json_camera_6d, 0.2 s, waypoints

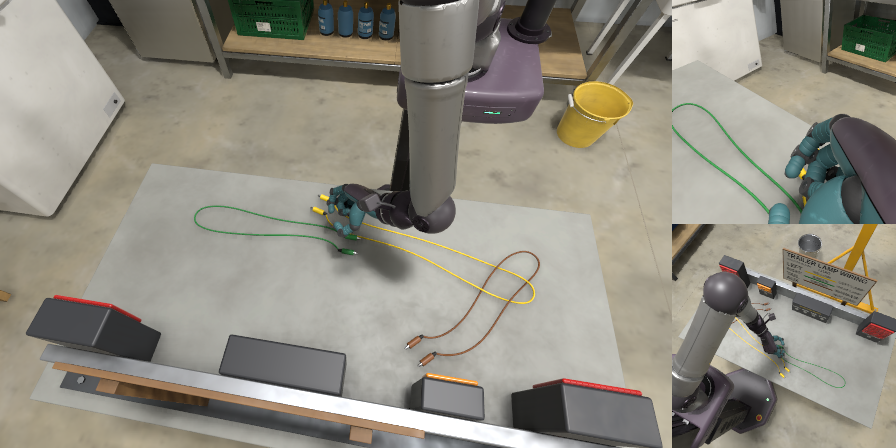R -9 -7 767, -60 54 59, -30 -84 45, 12, tips 17 28 106, 17 67 108, 6 43 74, -10 40 66, -22 39 59. Base. Camera 772, -3 -49 -87
{"arm": {"position": [-0.009, -0.007, 0.767], "rotation": [-0.743, -0.091, -0.663, -0.304, -0.838, 0.454], "gripper": 0.012, "thumb": [0.017, 0.028, 0.106], "index": [0.017, 0.067, 0.108], "middle": [0.006, 0.043, 0.074], "ring": [-0.010, 0.040, 0.066], "little": [-0.022, 0.039, 0.059]}, "base": [0.000, 0.000, 0.000]}

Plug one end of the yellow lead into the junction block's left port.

{"arm": {"position": [-0.013, -0.035, 0.814], "rotation": [-0.816, -0.302, -0.493, 0.035, -0.877, 0.479], "gripper": 0.012, "thumb": [0.017, 0.028, 0.107], "index": [0.017, 0.067, 0.108], "middle": [0.006, 0.043, 0.074], "ring": [-0.010, 0.040, 0.066], "little": [-0.021, 0.039, 0.059]}, "base": [0.000, 0.000, 0.000]}
